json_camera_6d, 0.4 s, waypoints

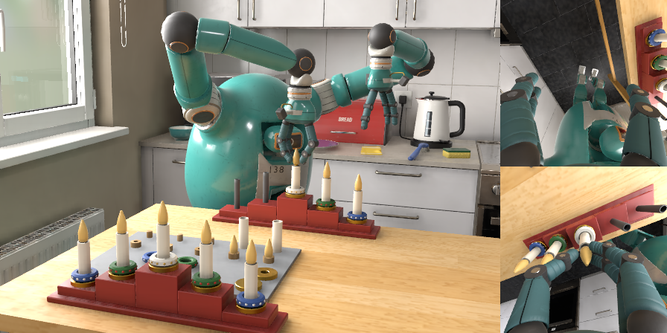R 120 -24 1549, -1 98 21, -78 -14 61, 15, tips 0 -16 146, 12 16 146, -12 16 147. L 359 -125 1715, 0 98 19, -66 14 -74, 126, tips 0 75 145, 12 -74 147, -12 -74 147. Base. Camera 467, 1 -98 -20
{"right": {"position": [0.120, -0.024, 1.549], "rotation": [-0.624, 0.155, -0.766, -0.782, -0.142, 0.607], "gripper": 0.015, "thumb": [0.000, -0.016, 0.146], "index": [0.012, 0.016, 0.146], "middle": [-0.012, 0.016, 0.147]}, "left": {"position": [0.359, -0.125, 1.715], "rotation": [0.749, 0.127, -0.650, -0.662, 0.138, -0.736], "gripper": 0.126, "thumb": [0.000, 0.075, 0.145], "index": [0.012, -0.074, 0.147], "middle": [-0.012, -0.074, 0.147]}, "base": [0.000, 0.000, 0.000]}

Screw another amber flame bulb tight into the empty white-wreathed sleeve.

{"right": {"position": [0.120, -0.025, 1.552], "rotation": [0.245, 0.207, -0.947, -0.969, 0.037, -0.242], "gripper": 0.017, "thumb": [0.000, -0.018, 0.146], "index": [0.012, 0.015, 0.146], "middle": [-0.012, 0.016, 0.147]}, "left": {"position": [0.359, -0.125, 1.714], "rotation": [0.749, 0.128, -0.650, -0.662, 0.138, -0.736], "gripper": 0.126, "thumb": [0.000, 0.075, 0.145], "index": [0.012, -0.074, 0.147], "middle": [-0.012, -0.074, 0.147]}, "base": [0.000, 0.000, 0.000]}
